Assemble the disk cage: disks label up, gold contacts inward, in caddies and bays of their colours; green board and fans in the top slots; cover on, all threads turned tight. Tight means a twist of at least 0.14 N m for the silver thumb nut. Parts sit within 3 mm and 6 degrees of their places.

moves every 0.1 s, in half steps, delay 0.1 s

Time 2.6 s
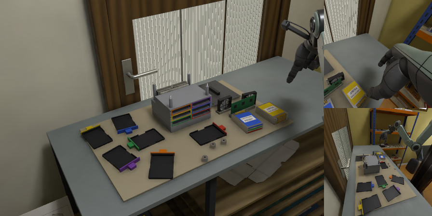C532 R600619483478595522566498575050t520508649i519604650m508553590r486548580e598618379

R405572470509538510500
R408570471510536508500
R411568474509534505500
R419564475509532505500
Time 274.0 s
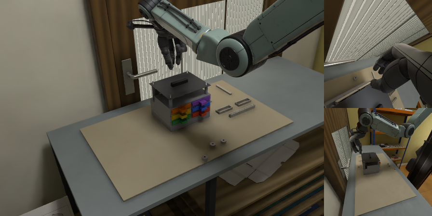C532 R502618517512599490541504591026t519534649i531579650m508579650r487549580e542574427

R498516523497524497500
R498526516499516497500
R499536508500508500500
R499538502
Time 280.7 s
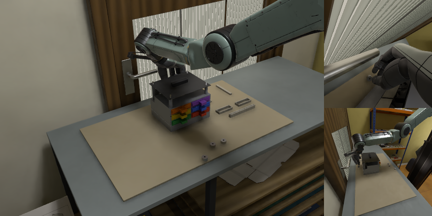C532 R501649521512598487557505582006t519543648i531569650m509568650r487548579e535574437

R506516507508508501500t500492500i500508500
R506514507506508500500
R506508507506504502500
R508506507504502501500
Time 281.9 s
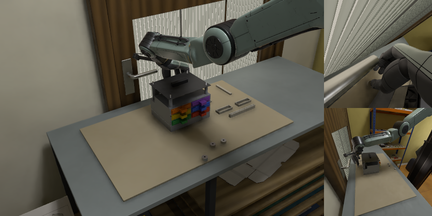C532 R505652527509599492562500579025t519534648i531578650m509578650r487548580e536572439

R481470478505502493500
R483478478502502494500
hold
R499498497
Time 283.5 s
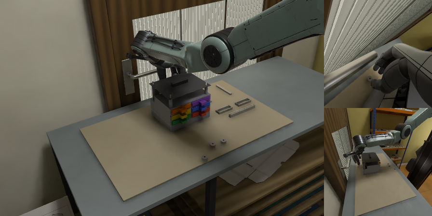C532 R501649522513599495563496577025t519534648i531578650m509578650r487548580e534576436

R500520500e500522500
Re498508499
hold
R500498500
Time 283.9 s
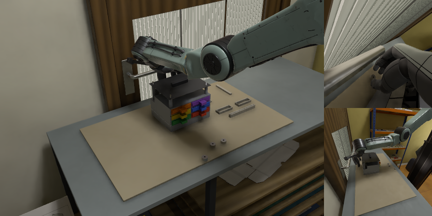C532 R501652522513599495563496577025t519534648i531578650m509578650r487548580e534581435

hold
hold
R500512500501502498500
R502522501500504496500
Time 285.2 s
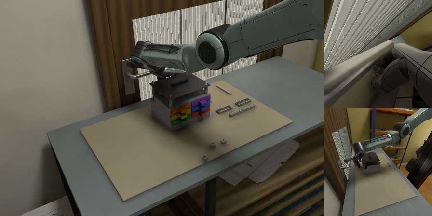C532 R501656522514599494565495576024t519534649i531578650m509578650r487548580e531574438

Rt501505500i500496500m500495500
Rt501506500i500495500m500495500
Rt501506500i500496500m500495500
Rt501507499
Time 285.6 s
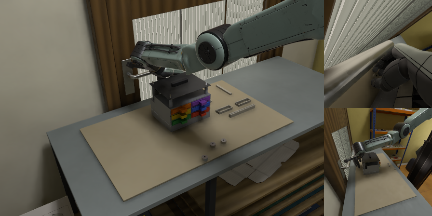C532 R501656522514599494565495576015t518537649i531572650m509571650r487548580e531574438

Ri500499499
Rt502514496i499496499m499495498r500501497
Rt503518495i499494498m499493497r500500496
hold
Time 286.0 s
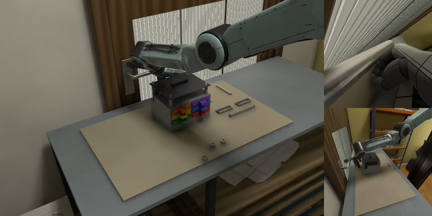C532 R501656522514599494565495576009t519540649i531568649m508569650r487549578e531574438

Rt502514496m500493497r500500497
Rr500500497
Rt501512496i499496498m500494497r500500497
Rt501511497m499495498r500501497
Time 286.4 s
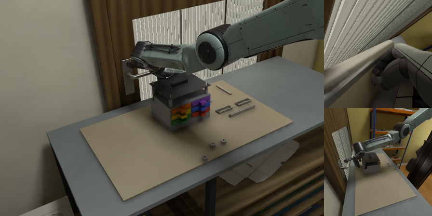C532 R501656522514599494565495576008t519541649i531568649m508568650r487548574e531574438

Rt501510497i499497499r500501497
R502498501t501511497r500501497
R502494501t501512497i499496499r500501497
R502490501i499495498
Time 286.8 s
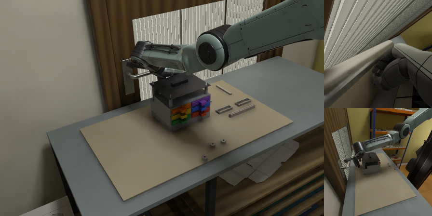C532 R501656522514599494565495576008t519541649i531569650m508568650r487550570e531575438

R500488500t500509498r500501498
Rt500506498i499496499m500496498r500501498
Ri499497499
R500500500t500506498r500501500
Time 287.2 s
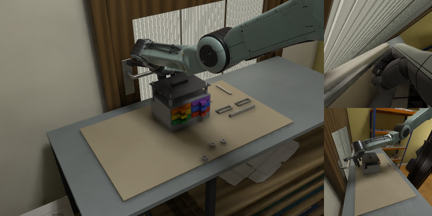C532 R501654522515599494565495576008t519541649i531568649m508568650r487551567e531576438

hold
R502498501t500507498
R507490503t500508498
R514482508
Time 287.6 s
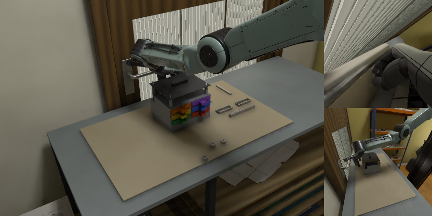C532 R501654522515599494565495576008t519541649i530568649m508568650r487552568e532576438

R522482515
R531486520i500496499
R548490527
R562496533
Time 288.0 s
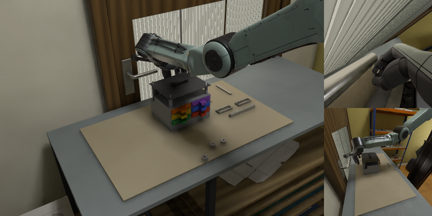C532 R507650526514599494565495576008t518541649i531568649m508568650r487552568e535580438

R572500536501498498500
R572500536503494497500
R573504533504490495500
R572506530504488495500
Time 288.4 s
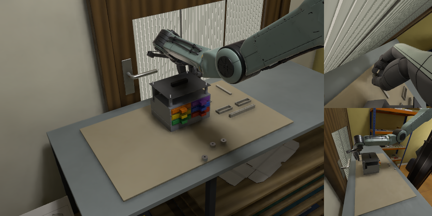C532 R523650534516599496562493578008t518541649i531568649m508568650r487552568e544585439

R563506524504488495500t500509498
R550508519504490495500t500510498m500495498
R530514512504494495500
R515518506503496497500t500509498
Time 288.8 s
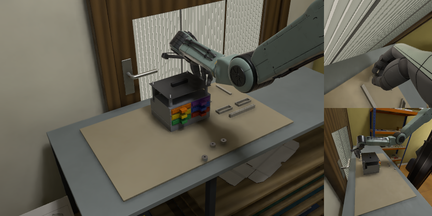C532 R535652539520598499556490582008t518541649i531568649m508568650r487552568e552592437

R504522501t500507498m500496499
R500520500t500506498i499497499m500497499
R500510500t500505498i499498499
Rt501504499m500498499r500499502
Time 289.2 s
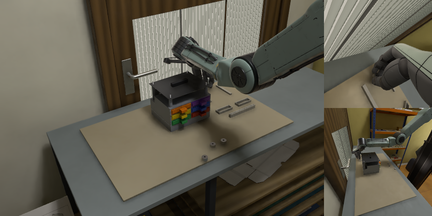C532 R536656539521598500554488583008t518541649i531568649m508569650r487552568e553592437

R501502498m500497498r500499503
Rt501506499i499497499m500496498
Rr499500500
Rt500502500i500499500m500499500r500500499
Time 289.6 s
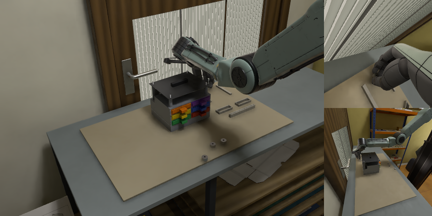C532 R537656539521598501554488583008t518541649i530568649m508569650r487551571e553592437

R500500500t500499500i501500500m500501500
Ri500501500m500501500
R500500500499500502500t500498500m500501500
R500498500500496506500t500498500i499501500m500501500
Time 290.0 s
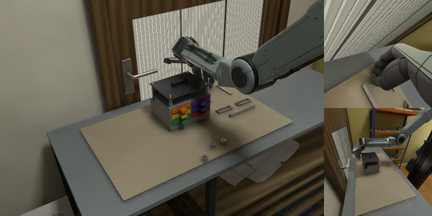C532 R537656539520598500554488583011t518540649i531570650m508571650r487551569e553592437

R504498500499494513500t500496500i500503500m500503500
R506496500499492519500t500493500i500508500m500508500r500499503
R508496501498490521500t501494500i500508500r500499506
R506496502499492519500t501497499r500499507
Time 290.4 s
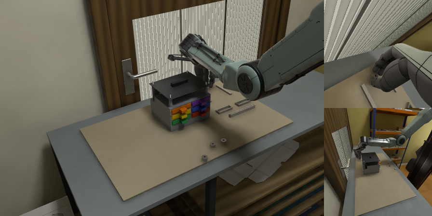C532 R537656539510600500551495586021t518535649i531575650m508576650r487550571e557596434

R504498501498494516500r500499506
R502498501498496510500t501500500r500499504
Rr500499503
Rm500500499
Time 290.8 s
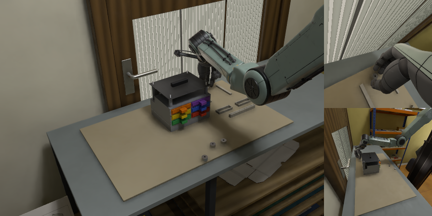C532 R537655539500600499548501588026t519533648i530578650m508579650r487549578e562599433

hold
R500502500
R498508499
R496512499502500501500
R498508499
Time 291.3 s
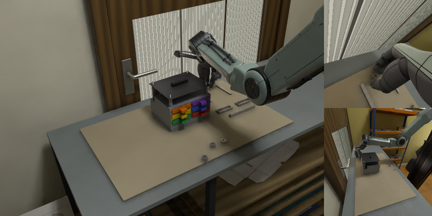C532 R537656539500600500548500588026t519533649i530578650m508579649r487548579e562599433

hold
hold
Rt500504500i500498500m500497500
Rt500506500i500494500m500494500
Ri500491500m500491500
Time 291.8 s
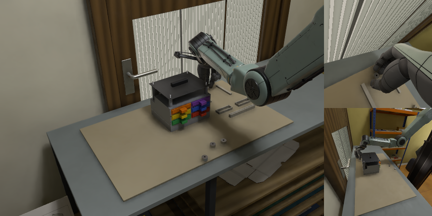C532 R537657539499600500548500588025t519534649i530578650m508577649r487548579e562600432

R500504500501500498500t500507499i500496500m500496500
Rt500507499i500495500m500495500
R501504503t500507499
Rt500507499
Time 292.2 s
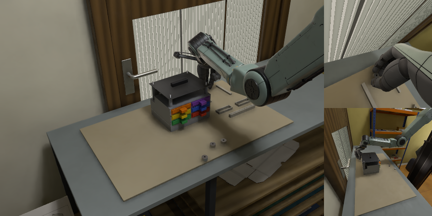C532 R536657539500600500547500588014t519537649i531570650m508570650r487548579e562600432

Rt501509498i500498499m500498499
Rt502516495i499495498m500495497r500500497
Rt502519493i499493497m499493496r500500496
Rt502516495
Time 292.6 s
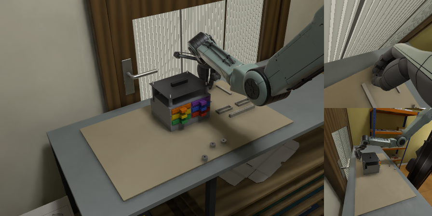C532 R537657539500600500548500588008t519541648i531569650m508568649r487548578e562599432

Ri498492497r500500496
Rt502516495i498491497m500493497
Rr500500497
Rr500501497
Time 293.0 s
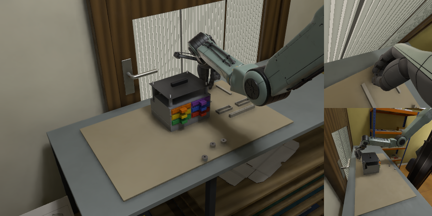C532 R537657539500600500548500588007t519542648i531569649m508568648r487548573e562599432

R500492500r500501497
R501476498500498500500r500501497
R494460493500486500500
R484450481500470500500t501515495i498492497r500501498
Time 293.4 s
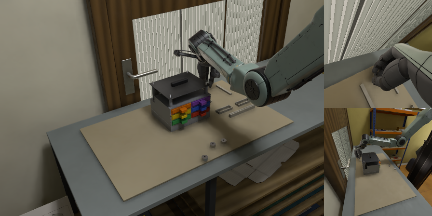C532 R537654539500600500546500589007t519542648i531569649m508568649r487549570e562600432

R475444471500454500500
R471440465500442500500t501514496m500494498r500502498
R471440465500436500500
R472442468498434499500
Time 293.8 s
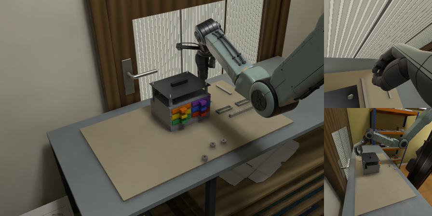C532 R531641533500600501511499599007t519542648i531569649m508568649r487551568e565605426

R472446472497432501500
R473448475497432501500
R475450475499434502500t502513496i499493497
R478454479499434502500i499493498m499494498
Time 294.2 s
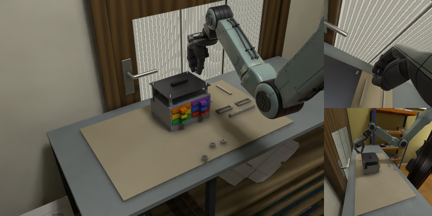C532 R525629526501600501461499592007t519542648i531569649m508568649r487552567e568606426

R480458479497432501500t502512497m499495498
R481462482497432501500i498494498
R483468483497434501500t502511497
R485474483497434501500t501510497
